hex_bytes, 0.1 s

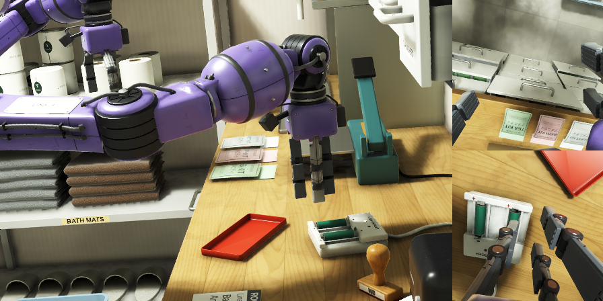R 117 461 1273, 1 100 0, -9 0 100, 25. L -308 330 1689, 0 100 0, -34 0 94, 128. Camera 554, -3 28 96, 99 10 0

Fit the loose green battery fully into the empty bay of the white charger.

8B882679E80580B7FF7E7800800800800800800000
